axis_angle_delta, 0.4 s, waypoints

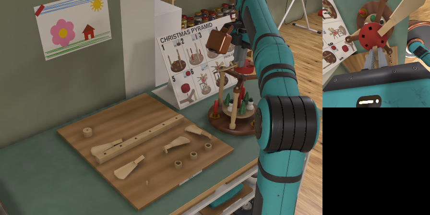R 380 -546 256, 4 2 -100, -94 33 -3, 12. Camera -6 620 848, 43 -72 -55, -86 -52 0

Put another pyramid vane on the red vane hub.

position: 0.0 0.0 -0.2; gripper: 0.0
